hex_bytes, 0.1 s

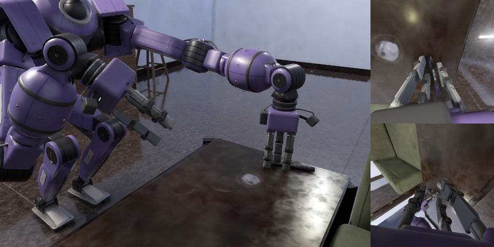R -53 256 613, 77 63 -3, -49 64 59, 35. L 274 441 784, 0 100 0, 30 0 95, 26. Camera 463, 0 38 92, 100 0 0

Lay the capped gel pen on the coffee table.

800800800800800800B978007FE7E0800800800CC5
